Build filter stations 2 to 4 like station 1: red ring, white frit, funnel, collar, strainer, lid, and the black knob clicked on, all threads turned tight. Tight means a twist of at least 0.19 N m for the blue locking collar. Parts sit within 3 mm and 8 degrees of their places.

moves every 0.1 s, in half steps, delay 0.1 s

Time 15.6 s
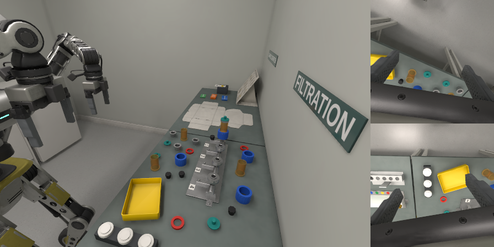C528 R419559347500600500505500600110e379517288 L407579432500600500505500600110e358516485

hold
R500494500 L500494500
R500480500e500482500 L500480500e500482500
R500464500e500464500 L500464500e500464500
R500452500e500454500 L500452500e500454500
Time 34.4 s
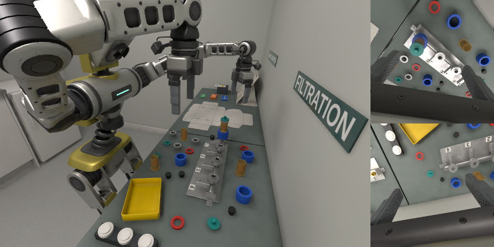C528 R501546364500600500531500595110e447504318 L565570449500600500520500402110e509523493

hold
L508516502501508497500
L515536506501518493500
L525560512500530488500
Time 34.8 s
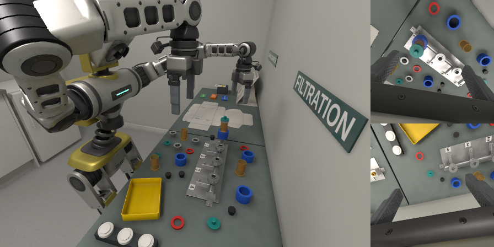C528 R501546364500600500531500595110e447504318 L566573449501600500516500401110e509524493

L533578514499540487500
L537588514498546485500
L539592513498550483460
L539594513498550483460
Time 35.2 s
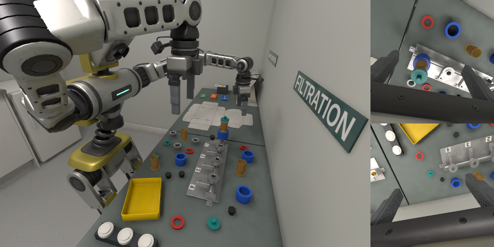C528 R501546364500600500531500595110e447504318 L574592452512599497482500402092e511533498

L539594513496550484470
L540594510493548483500
L538592511491548484500
L535592510491546487500
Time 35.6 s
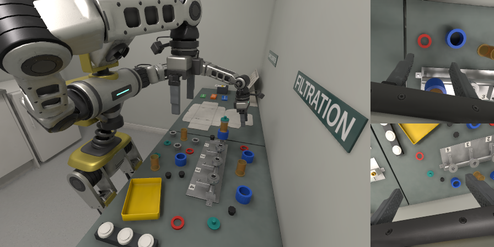C528 R501546364500600500531500595110e447504318 L582609454520597489452500412062e512541500

L533590509491542487500
L526580506491534489500
L518568504493526492500e507538484
L510552501496516497500e503528485
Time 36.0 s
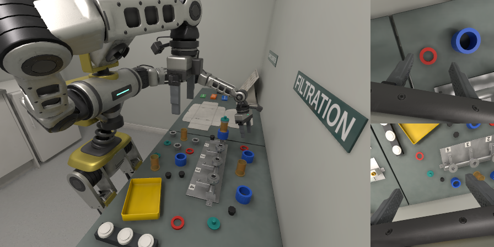C528 R501546364500600500531500595110e447504318 L588627456523594477430500429062e513554500

L504536500499506498500
L500518500
hold
hold
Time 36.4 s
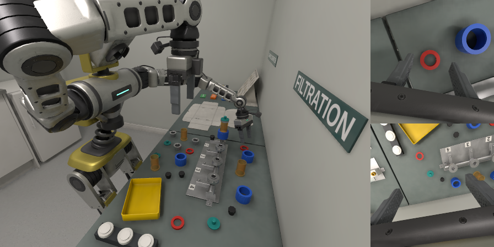C528 R501546364500600500531500595110e447504318 L588634456523594475426500432062e513558497

hold
L500520500
L500540500
L500554500
L502554499
